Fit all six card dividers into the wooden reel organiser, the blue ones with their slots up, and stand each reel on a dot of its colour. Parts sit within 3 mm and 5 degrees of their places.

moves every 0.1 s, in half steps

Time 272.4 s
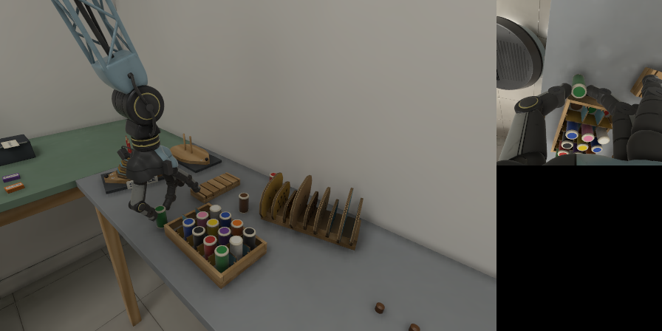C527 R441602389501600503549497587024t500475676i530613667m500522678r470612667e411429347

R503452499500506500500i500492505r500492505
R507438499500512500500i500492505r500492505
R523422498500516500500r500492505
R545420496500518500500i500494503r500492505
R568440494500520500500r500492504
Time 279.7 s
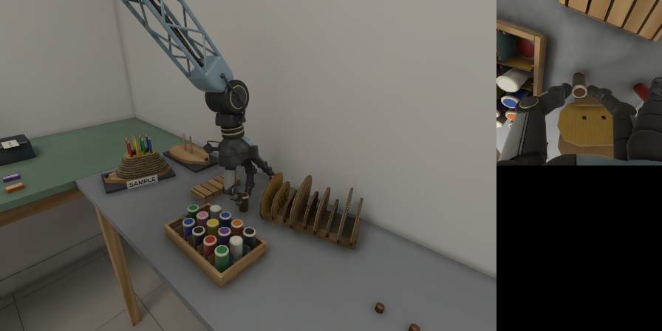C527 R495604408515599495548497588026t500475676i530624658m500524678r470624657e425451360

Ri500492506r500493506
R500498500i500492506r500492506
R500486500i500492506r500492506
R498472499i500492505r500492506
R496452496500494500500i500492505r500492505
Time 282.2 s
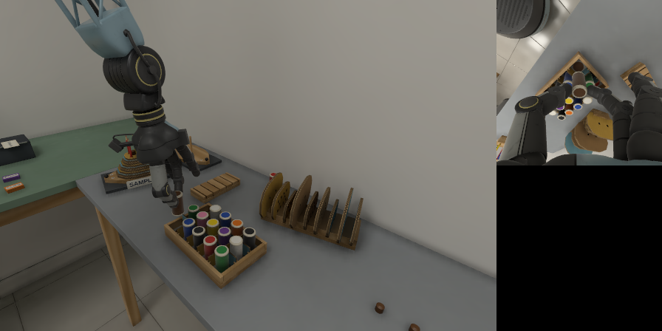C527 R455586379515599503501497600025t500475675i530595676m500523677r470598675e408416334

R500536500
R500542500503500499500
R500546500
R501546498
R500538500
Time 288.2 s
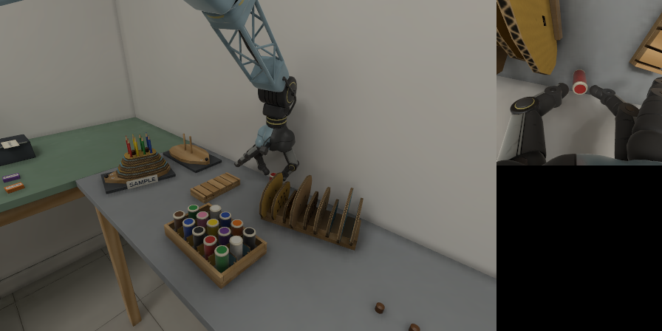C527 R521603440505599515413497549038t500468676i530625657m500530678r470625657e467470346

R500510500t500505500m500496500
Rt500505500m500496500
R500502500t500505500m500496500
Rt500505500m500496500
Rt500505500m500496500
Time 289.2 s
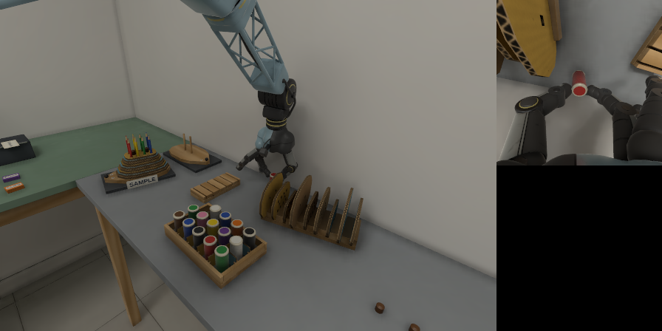C527 R521604440505599515413497549025t500475675i530617663m500523678r470616664e468471347

R498474499500498500500i500492506m500490497r500494505
R497454496500494500500i500492505r500497502
R493438492500488500500i500492505m500489497
R479426480499484502500t500507498i500492505
R463424466499480502500i500492505r500497502
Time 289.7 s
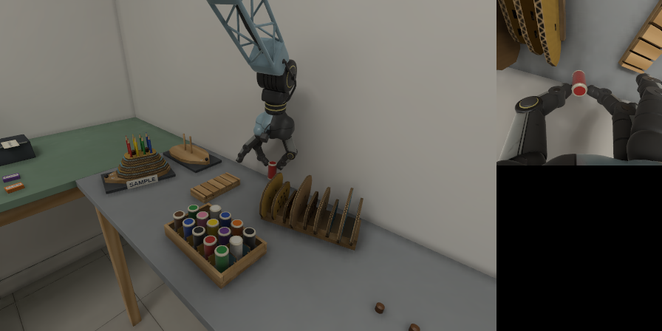C527 R518590437503599516409496541024t500475675i530605671m500523678r470608670e467461343

R447430449500480500500i500492505
R433444437500478500500i500493503e473404451
R422464428499478502500
R418480423499478502500
R417492420497480501500i500498501r500501499
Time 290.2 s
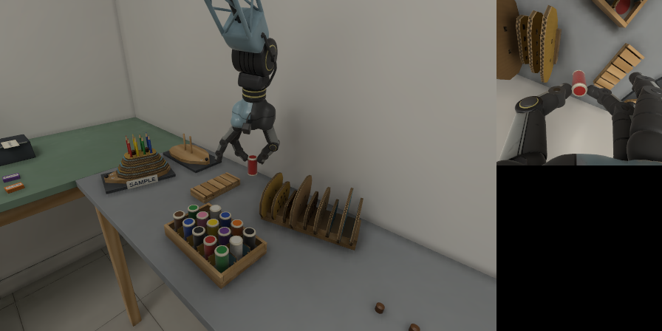C527 R502580422501599517403497524024t500475675i530596675m500523678r470605672e461439330

R415498424497480501500
R415502424497478501500r500500499
R418504423499478502500r500497501
R423506426499478502500r500495503
R431508436499480502500r500493503
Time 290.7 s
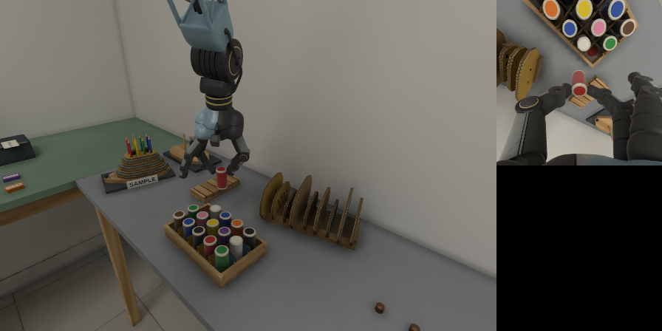C527 R479580401498599516400497504024t500475675i530595676m500523678r470602673e456425319

R445512450499480502500
R457516461498480504500
R474518476r500497502
R488518487
R493512496
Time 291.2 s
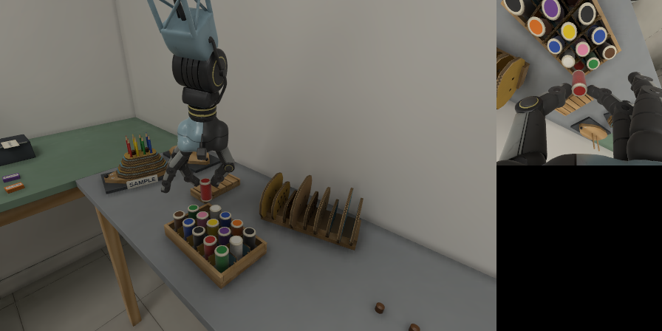C527 R471584394495599515400496493024t500475675i530595676m500523678r470596676e456423316

hold
hold
hold
hold
R499514502
R498532504
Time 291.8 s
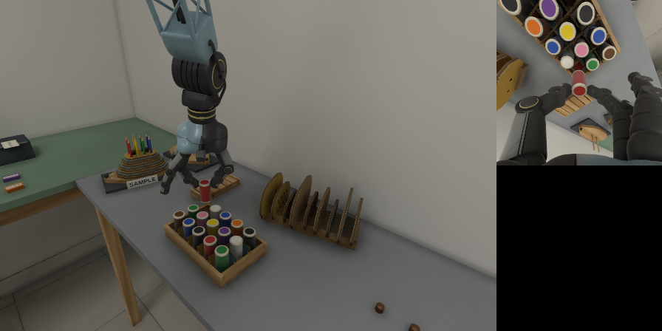C527 R471586394495599515400496493024t500475675i530595676m500523678r470595677e456424317

R498550504
R500556500e510532534
R501552498
R500544500
R502532501
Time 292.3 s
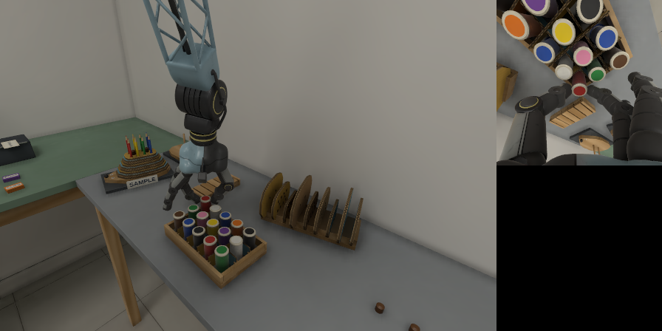C527 R471598395495599515400496493024t500475675i530595676m500523678r470595677e459431324

R500520500
R500508500
hold
R500502500
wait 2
Rt500504499m500494498
Rt500501500m500499500
Rt500499500m500501500
Rt500499500
Rt500499500m500501500
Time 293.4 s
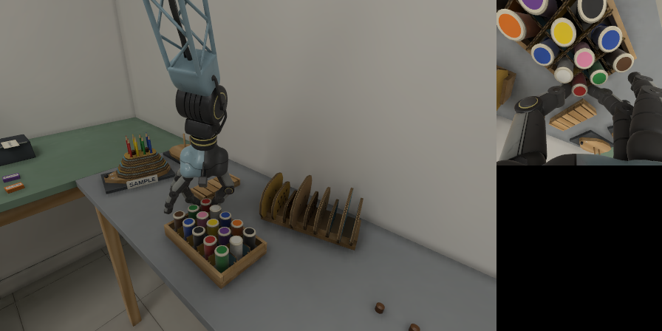C527 R471600395495599515400496494027t500474676i530595676m500525678r470595677e460433325

Rt500498500m500501500
Rt500494500i500502499m500505500r500502499
Rt500489500i500515492m500509500r500515491
Rt500488500i500517491m500507500r500517490
Ri500516490r500516490
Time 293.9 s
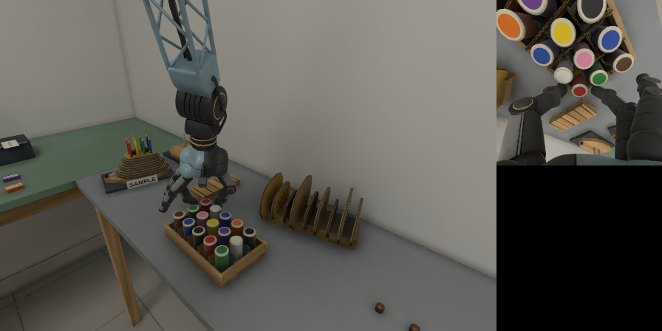C527 R471601395495599515400496493043t500466676i530606671m500532678r470606671e460433325

Rt500498500i500516489r500515489
Ri500513490r500513490
R500490500
R500474500i500503497r500506496
R498454499498500499500i500504496
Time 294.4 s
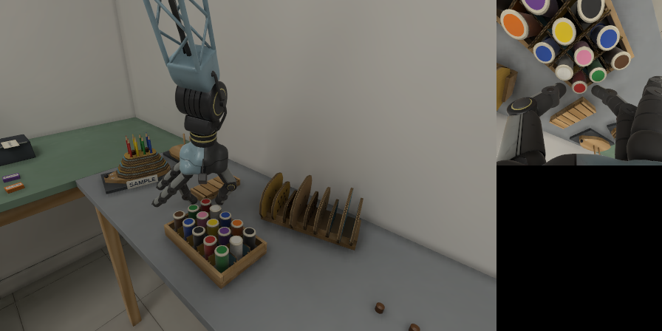C527 R471597395495599515400496493046t500464676i530621661m500533678r470625657e459432324

R498440499496500498500
R502424501492500498500
R507412499490500497500r500501499
R515408496490500497500r500502498
R521412495490500497500
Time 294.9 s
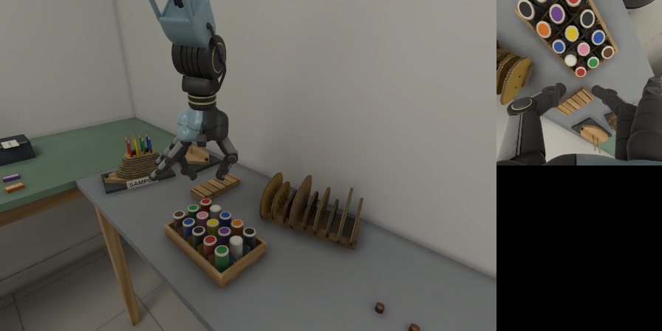C527 R472577394497600509400498493046t500464676i530621660m500533678r470623659e452421317

R523426494490500497500
R522440496490500497500
R517456497490500497500r500503497e479486496
R513470497490500497500e481492506
R507482499492500498500
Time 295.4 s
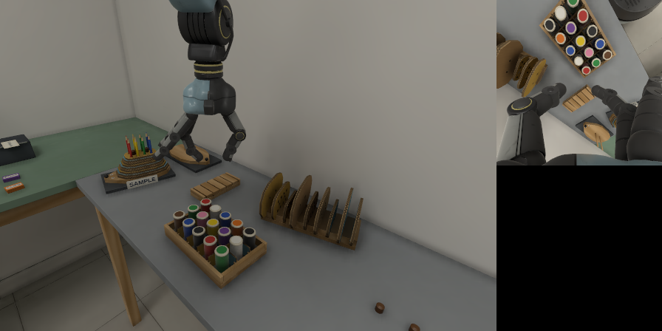C527 R477565393499600502400499493046t500464676i530621660m500533678r470623659e446415314

hold
R503498499
hold
hold
hold
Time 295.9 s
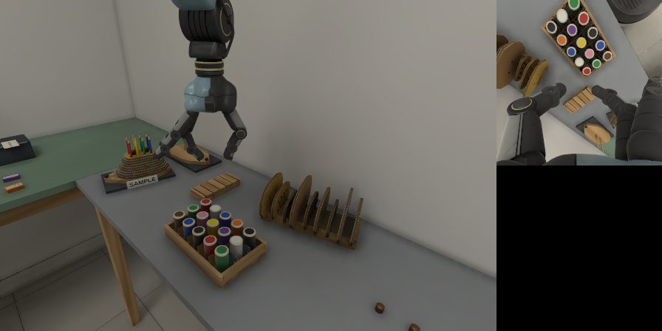C527 R477564393500600500400500493046t500464676i530621660m500533678r470622659e446415314

hold
hold
hold
hold
hold
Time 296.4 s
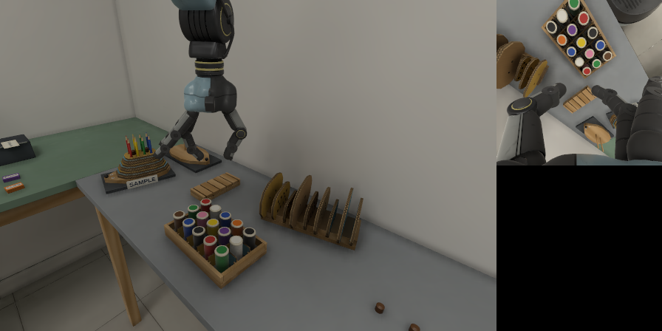C527 R477564393500600500400500493046t500464676i530621660m500533678r470622659e446415314

done
